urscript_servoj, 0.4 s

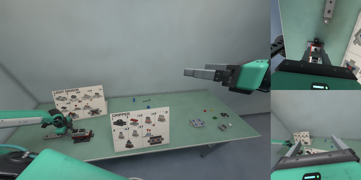R joints 70 38 -21 142 -108 86 45, 437 -102 1507, 64 70 -32, 71 -69 -11, 110. L joints 20 98 -66 111 -101 44 130, 316 579 955, 0 -1 -100, 94 35 0, 36. Torso joints 835. Base. Head 15 40. Camera 137 25 1636, 74 20 -64, 26 -96 0
servoj([1.2153, 0.6575, -0.3616, 2.4739, -1.8767, 1.4974, 0.7931]) # right
rq_move(0) # right
servoj([0.3530, 1.7065, -1.1598, 1.9380, -1.7595, 0.7727, 2.2674]) # left
rq_move(171) # left
set_torso([0.835])
set_base([0.000, 0.000, 0.0000])
set_head([0.2672, 0.6899])

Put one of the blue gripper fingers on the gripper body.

servoj([1.2147, 0.6569, -0.3629, 2.4721, -1.8777, 1.4968, 0.7916]) # right
servoj([0.4123, 1.7512, -1.0286, 2.0691, -1.8110, 0.9458, 2.2849]) # left
set_base([0.000, 0.000, 0.0003])
